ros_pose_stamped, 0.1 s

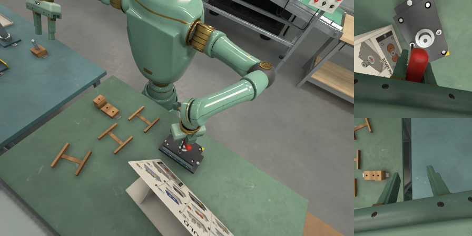R 465 -273 311, 46 8 -88, 18 -98 0, 51. L 461 412 177, 0 0 -100, -76 64 0, 20. Base. Camera 772 482 798, -52 -20 -83, -54 83 14
right_pose: {position: {x: 0.4647, y: -0.2726, z: 0.3107}, orientation: {x: -0.967, y: -0.088, z: -0.240, w: 0.022}}
right_gripper: {position: 0.0507}
left_pose: {position: {x: 0.4610, y: 0.4118, z: 0.1775}, orientation: {x: 0.422, y: -0.907, z: 0.002, w: 0.001}}
left_gripper: {position: 0.0196}
base: {forward: 0.0000, left: 0.0000, turn_left: 0.000}

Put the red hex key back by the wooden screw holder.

right_pose: {position: {x: 0.4648, y: -0.2723, z: 0.3108}, orientation: {x: -0.967, y: -0.088, z: -0.240, w: 0.022}}
left_pose: {position: {x: 0.4615, y: 0.4119, z: 0.1795}, orientation: {x: 0.451, y: -0.893, z: 0.001, w: 0.002}}
left_gripper: {position: 0.0005}
